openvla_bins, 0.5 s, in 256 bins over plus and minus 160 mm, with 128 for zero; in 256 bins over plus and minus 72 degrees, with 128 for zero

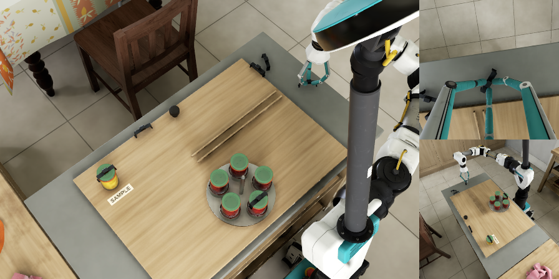R 364 -215 1722, 0 48 88, 5 88 -48, 16, tips 0 -14 199, 13 8 199, -13 8 200. Base. Camera 1461, 0 -48 -88

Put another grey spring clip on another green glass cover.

91 182 62 128 120 113 1 128 128 128 128 128 128 129 127 127 128 128 128
